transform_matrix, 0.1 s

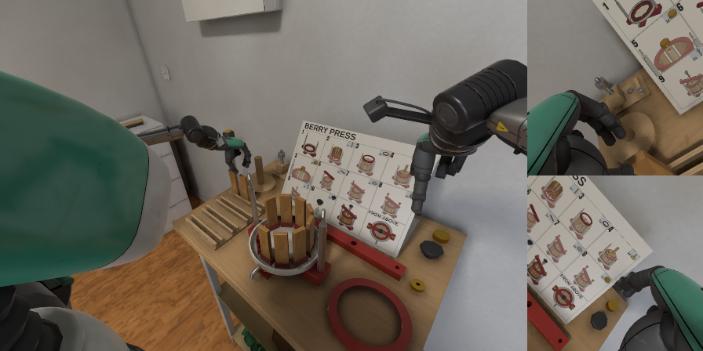R 559 -262 293, 0 0 -100, 100 -1 0, 96, tips 15 -12 123, 23 106 124, 6 106 125, -10 40 66, -21 39 60. L 680 233 166, 12 -3 -99, -95 28 -12, 27, tips 15 -26 124, 24 -68 125, 7 -68 125, -10 -40 66, -22 -39 59. Base. Camera 119 -205 580, 71 44 -54, 47 -88 -10
right matrix: 0.008 1.000 0.001 0.559 1.000 -0.008 0.003 -0.262 0.003 0.001 -1.000 0.293; gripper: 0.096; thumb: 0.015 -0.012 0.123; index: 0.023 0.106 0.124; middle: 0.006 0.106 0.125; ring: -0.010 0.040 0.066; little: -0.021 0.039 0.060
left matrix: -0.285 -0.951 0.120 0.680 -0.959 0.283 -0.033 0.233 -0.002 -0.124 -0.992 0.166; gripper: 0.027; thumb: 0.015 -0.026 0.124; index: 0.024 -0.068 0.125; middle: 0.007 -0.068 0.125; ring: -0.010 -0.040 0.066; little: -0.022 -0.039 0.059
base: 0.000 0.000 0.000

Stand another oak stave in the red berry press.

right matrix: 0.008 1.000 0.000 0.559 1.000 -0.008 0.003 -0.262 0.003 0.000 -1.000 0.293
left matrix: -0.284 -0.951 0.122 0.685 -0.959 0.282 -0.033 0.234 -0.003 -0.127 -0.992 0.163; little: -0.021 -0.039 0.059
